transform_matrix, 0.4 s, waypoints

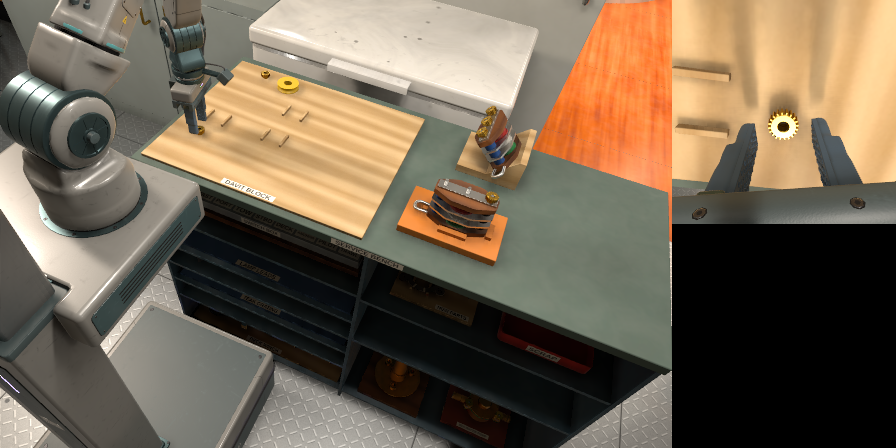R 441 73 842, -1 0 -100, -98 -19 1, 41. Base. Camera -315 -535 1585, 62 20 -76, 38 -92 7
matrix: 0.192 -0.981 -0.007 0.441 -0.981 -0.192 0.000 0.073 -0.002 0.006 -1.000 0.842; gripper: 0.041
base: 0.000 0.000 0.000

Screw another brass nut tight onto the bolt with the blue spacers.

matrix: 0.193 -0.981 -0.006 0.441 -0.981 -0.193 0.000 0.072 -0.001 0.006 -1.000 0.828
